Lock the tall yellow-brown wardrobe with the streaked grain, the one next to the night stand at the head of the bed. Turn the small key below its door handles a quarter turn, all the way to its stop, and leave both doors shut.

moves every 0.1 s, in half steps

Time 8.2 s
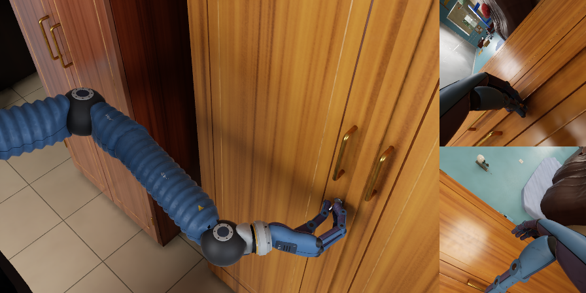C548 R553638278525491596596511476116t515473639i523611642m506611642r489611637e439714172 L553694385570500572428499570007t515472644i523449642m506451643r490448638e414685452

Li500506500r500505500
Lt500493500i499503499m500503499r500507500
Lt501481499i498506496m500506498r500505500
Lt502470496i497510493m499508496
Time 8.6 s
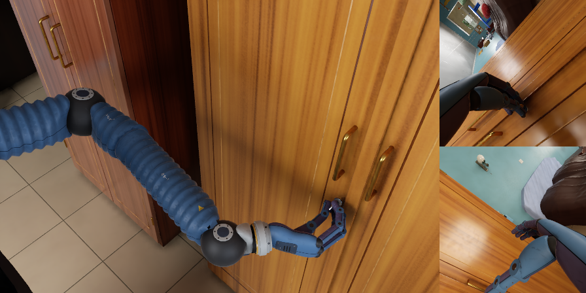C548 R553638277525491596596511476116t515473639i523611642m506611642r489611637e439714172 L553694385570500572428499570004t515471644i523452642m506452643r490456638e414685452

L497496501495500493500t502470496i497512493m499508495
L498496499485500484500i497513494m499510495r500501500
L500496500474500472500
L500494500460498459500e487602467
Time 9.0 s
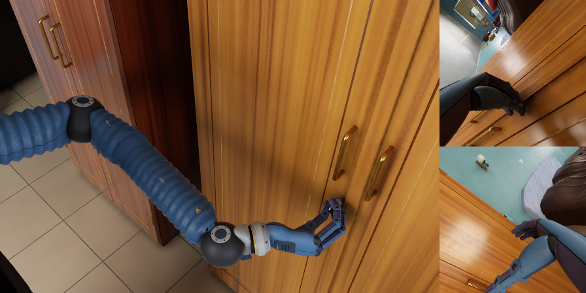C548 R552637278525491596596511476116t515473639i523611642m506611642r489611637e439714172 L553694385570500571429513570001t515468644i524452642m506451643r490457638e412694451

L500494500449498449500
L500496500442498441500e496594449
L498496499439498437500e503572444
L500496500438498435500e516544443
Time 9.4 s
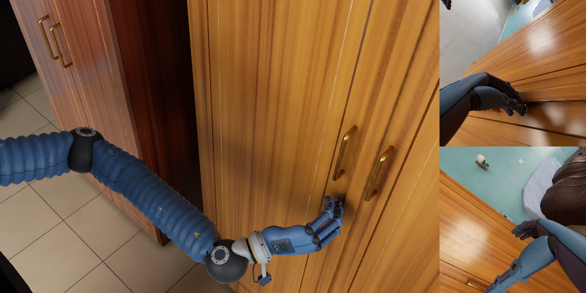C548 R553638277525491596596511476116t515473639i523611642m506611642r489611637e439714172 L553694385570501572441557557001t515468645i524452642m506451643r490458638e410713443

R496494500 L500494500438500435500e521540433
L498494499438498435500e528532427
L498494499439498437500e533522423
L499494502442498441500e534518421
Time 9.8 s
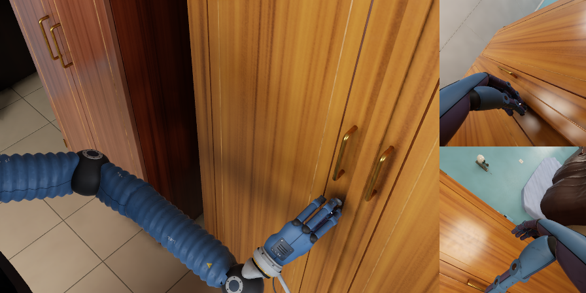C548 R553638277525491596596511476116t515473639i523611642m506611642r489611637e439714172 L553694385570500571482597518001t515468645i524452642m506451643r490458638e415719431

L497494501446498445500e536504426
L497494501452498452500e532502429
L497494501461498461500
L497494501469500472500
